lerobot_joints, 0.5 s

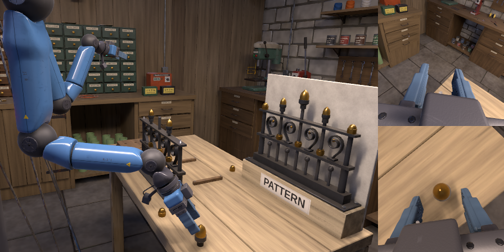R joints 27 -8 94 -3 -52 4, 458 -413 77, 49 -28 -83, -49 -87 1, 64. L joints 34 9 141 -1 -77 0, 492 496 525, 79 54 -29, 57 -82 0, 40. Torso joints 780. Base. Camera 76 -1082 573, 45 85 -25, 89 -46 3
{"right_j1.pos": 26.5, "right_j2.pos": -7.8, "right_j3.pos": 94.0, "right_j4.pos": -2.7, "right_j5.pos": -52.1, "right_j6.pos": 4.0, "right_grip.pos": 68, "left_j1.pos": 33.9, "left_j2.pos": 9.4, "left_j3.pos": 140.9, "left_j4.pos": -0.7, "left_j5.pos": -77.1, "left_j6.pos": 0.3, "left_grip.pos": 43, "t1.pos": 779.9, "forward.pos": 0.0, "left.pos": 0.0, "turn_left.pos": 0.0}

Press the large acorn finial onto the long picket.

{"right_j1.pos": 26.9, "right_j2.pos": -2.9, "right_j3.pos": 80.5, "right_j4.pos": -2.8, "right_j5.pos": -43.4, "right_j6.pos": 4.1, "right_grip.pos": 68, "left_j1.pos": 33.9, "left_j2.pos": 9.4, "left_j3.pos": 140.9, "left_j4.pos": -0.6, "left_j5.pos": -77.0, "left_j6.pos": 0.3, "left_grip.pos": 43, "t1.pos": 779.9, "forward.pos": 0.2, "left.pos": 0.1, "turn_left.pos": 0.0}
